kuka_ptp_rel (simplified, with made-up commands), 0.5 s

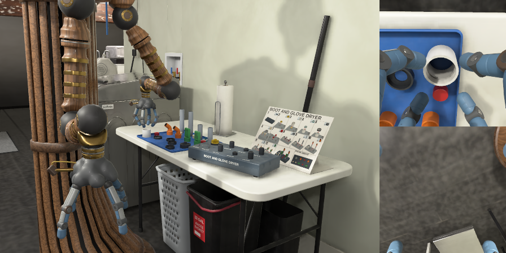R joints 5 -5 50 112 4 -109 -119, 301 -599 92, 0 0 -100, 42 91 0, 195, tips 0 -110 179, 109 0 179, 0 109 179, -109 0 179. L joints 29 34 95 102 -34 -97 -130, 30 729 92, 0 -1 -100, -100 0 0, 68, tips 0 43 179, 44 0 179, 0 -44 179, -44 0 179. Torso joints 494. Base. Camera 719 -1440 547, -17 96 -20, 98 18 2

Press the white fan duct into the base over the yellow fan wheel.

R: PTP_REL {A1 0.01, A2 0.05, A3 0.03, A4 0.10, A5 -0.04, A6 -0.13, A7 -0.04}
L: PTP_REL {A1 -1.03, A2 -1.13, A3 2.15, A4 -3.76, A5 1.64, A6 4.48, A7 1.43}
L: GRIP(67.8)
SET_torso({t1 -0.9})
